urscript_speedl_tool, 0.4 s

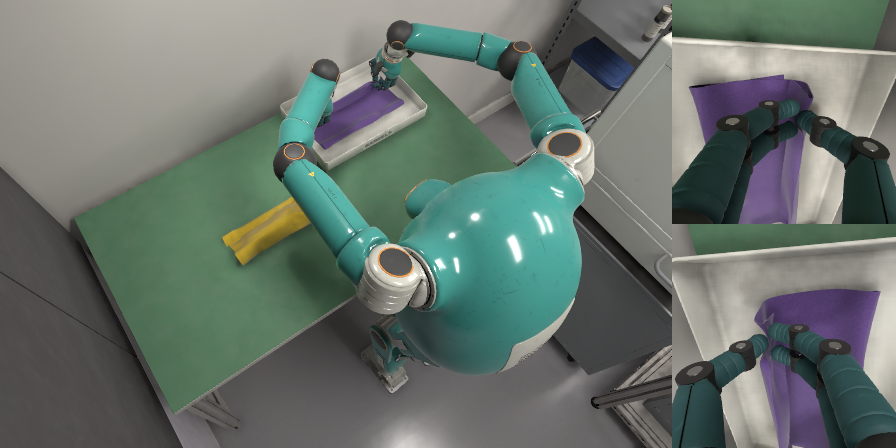R 161 1151 1055, -12 98 19, 55 22 -80, 1, tips 0 -23 144, 12 -5 144, -12 -5 144. L -32 1154 918, -11 98 18, -56 -21 80, 0, tips 0 21 144, 12 6 144, -12 7 144. Base. Camera 1201, 2 89 45, 100 -2 0

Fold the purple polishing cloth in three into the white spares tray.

speedl(in_tool([0.000, 0.097, -0.008, 0.06, -0.01, 0.00]), a=5) # right
rq_move(255) # right
set_thumb([0.000, 0.000, 0.000]) # right
set_index([0.000, 0.000, 0.000]) # right
set_middle([0.000, 0.000, 0.000]) # right
speedl(in_tool([-0.001, -0.098, -0.007, -0.08, -0.01, 0.00]), a=5) # left
rq_move(254) # left
set_thumb([0.000, 0.000, 0.000]) # left
set_index([0.000, 0.000, 0.000]) # left
set_middle([0.000, 0.000, 0.000]) # left
set_base([0.000, 0.000, 0.000])
